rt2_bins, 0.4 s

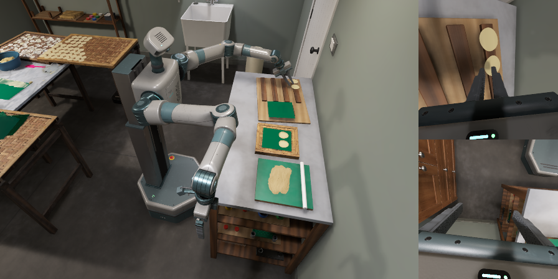R 496 -635 1050, 0 0 -100, 0 100 0, 128. L 797 630 917, 59 10 -80, 79 13 60, 17. Base. Camera 637 -1054 1971, -19 66 -72, 96 26 -1

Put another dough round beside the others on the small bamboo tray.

0 128 128 128 128 128 128 0 130 129 113 128 128 128 221 128 128 128
